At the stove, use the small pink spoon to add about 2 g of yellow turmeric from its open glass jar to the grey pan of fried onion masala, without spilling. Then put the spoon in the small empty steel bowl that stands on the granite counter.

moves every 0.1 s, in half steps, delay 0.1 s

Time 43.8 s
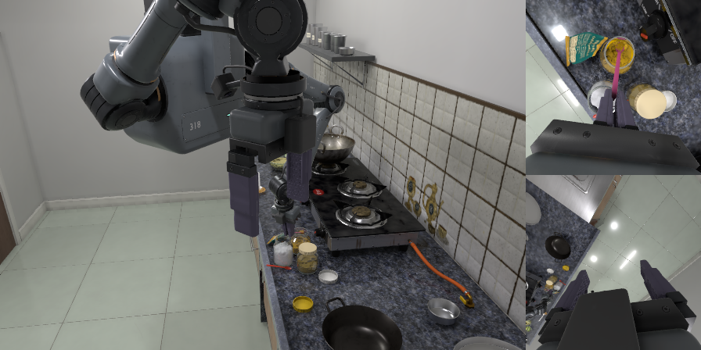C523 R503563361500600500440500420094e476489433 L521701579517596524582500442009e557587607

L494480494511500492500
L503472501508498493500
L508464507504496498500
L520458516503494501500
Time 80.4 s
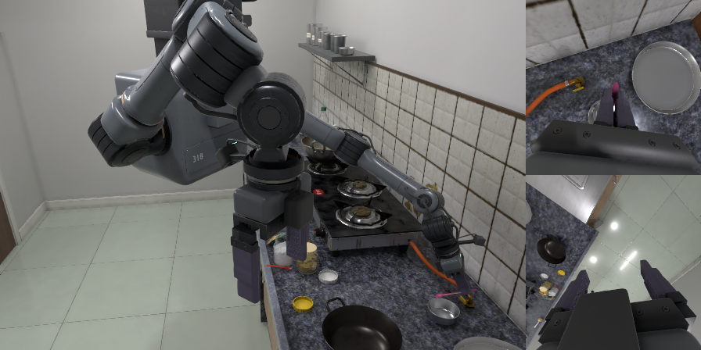C523 R503587361500600500440500420094e477514433 L647703494545587480461500408009e570615562

R500514500e493522499 L500514500e503522505
R500504500
hold
hold
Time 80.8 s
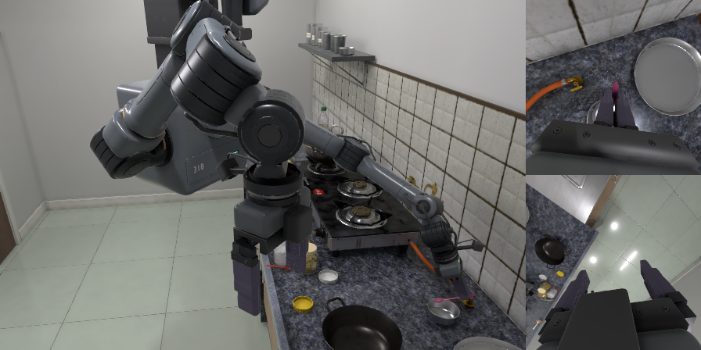C523 R503590361500600500440500420094e476517433 L647705494546587480461500408009e570618563

hold
L500512500499500498500
L500524500498500496500
L498534501497500495500
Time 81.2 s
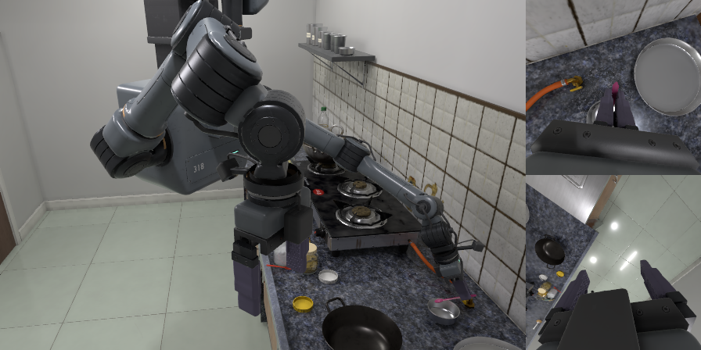C523 R503590361500600500440500420094e477517433 L647707494546586480461500408009e570619562

L500534500499500494500
L500528500500500496500
L500522500
L498518501499500498500
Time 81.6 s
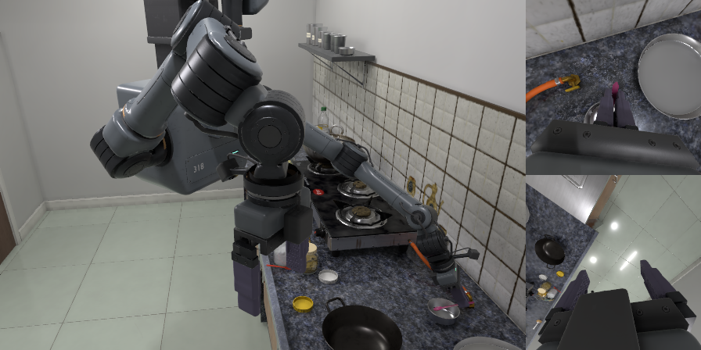C523 R503590361500600500440500420094e477517433 L647714494549585479460500408009e568622561

L498516501
L498516501499500498500
L498514501499500498511
L498510501
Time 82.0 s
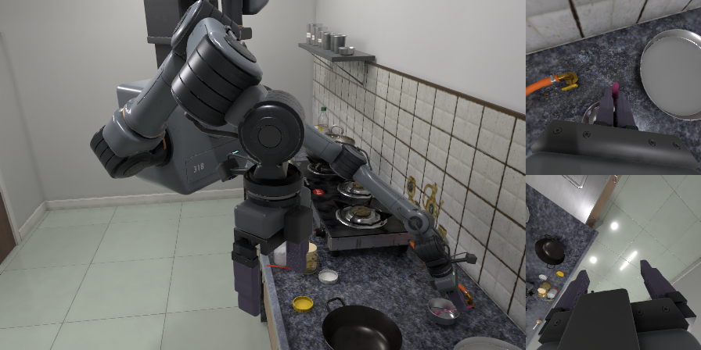C523 R503590361500600500440500420094e477517433 L647718494550584479461500408009e567623560

hold
hold
hold
hold
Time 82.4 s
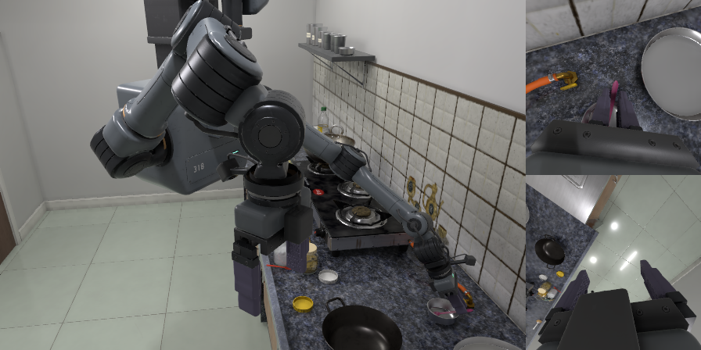C523 R503590361500600500440500420094e477517433 L646718494550584479460500408020e567624559

hold
hold
L500486500
L500472500
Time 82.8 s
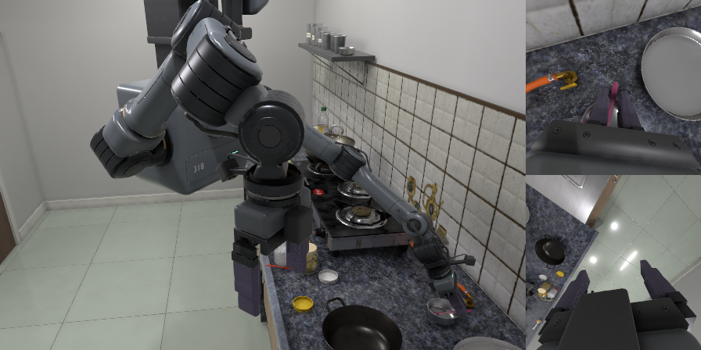C523 R503590361500600500440500420094e477517433 L646717494550584478460500408020e567623560

L503458501
L501452502501500502525
L496442502502500504500
L488434504503500505540
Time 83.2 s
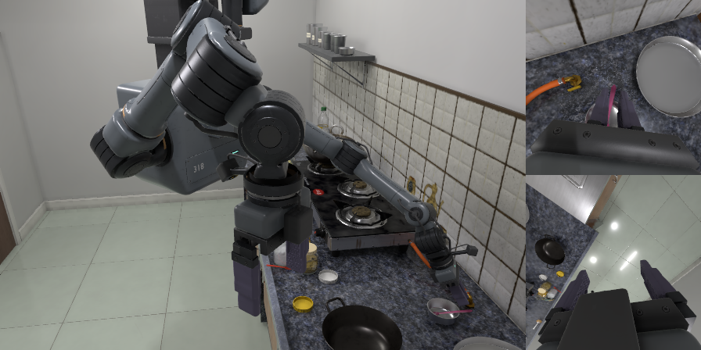C523 R503590361500600500440500420094e477517433 L646707495549585479460500408023e570619566

L481432508504500512540
L474436512507500517540
L470442512508500519540
L468454513508500519528
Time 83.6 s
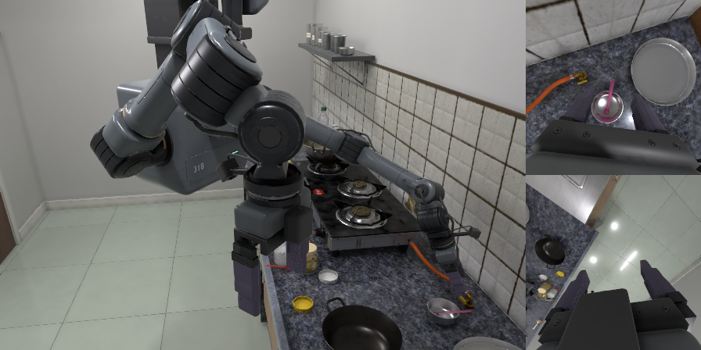C523 R503590361500600500440500420094e476517433 L641692497540590483460500408081e572613570

R500500500 L474470512506500515500
L481484508504500512500
L490492503
hold
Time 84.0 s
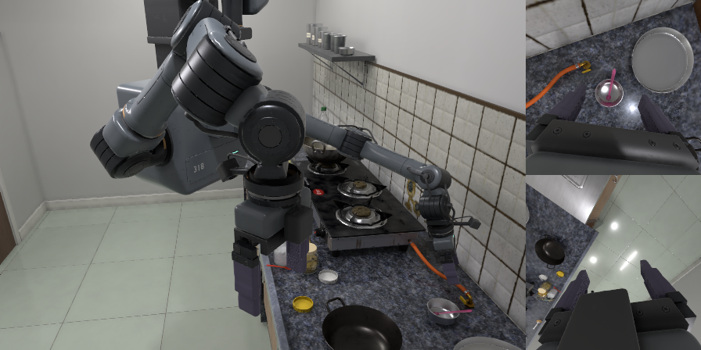C523 R503590361500600500440500420094e476517433 L637687499533593485460500408094e574611570

hold
hold
hold
hold
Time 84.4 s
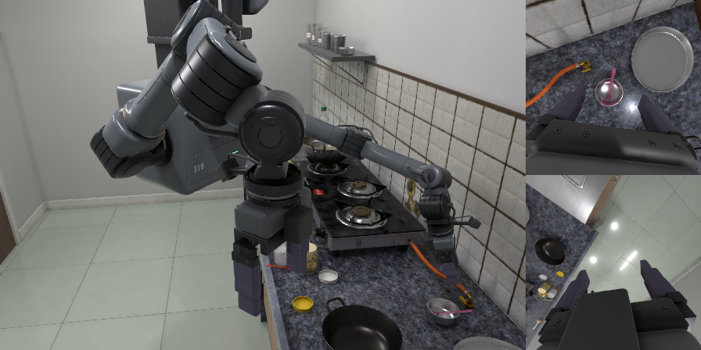C523 R503590361500600500440500420094e476517433 L637688499533593485460500408094e574611570

hold
hold
hold
hold
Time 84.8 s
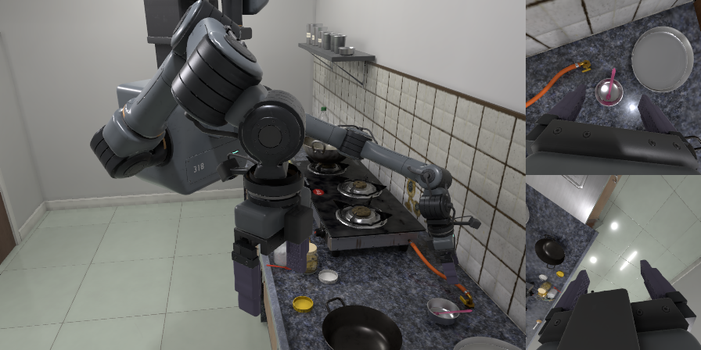C523 R503590361500600500440500420094e476517433 L637688499533593485460500408094e574611570

done
